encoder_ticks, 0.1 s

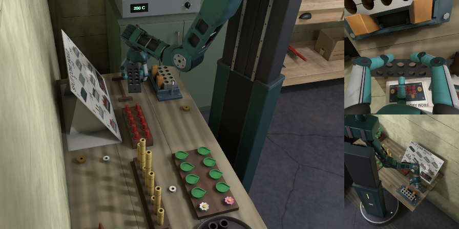R joints 84 17 78 -37 -82 -103, 73 -427 881, 3 -4 -100, 93 37 1, 56, tips 0 -30 150, 26 15 150, -43 25 152. Torso joints 811. Base. Camera 910 544 1741, -57 -51 -64, -70 71 6
3001,2236,2930,1626,1120,876,56,0,-30,150,26,15,150,-43,25,152,811,0,0,2048

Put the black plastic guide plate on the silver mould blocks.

3015,2218,3001,1636,1095,821,41,-1,-23,148,3,13,141,-10,9,141,811,0,0,2048
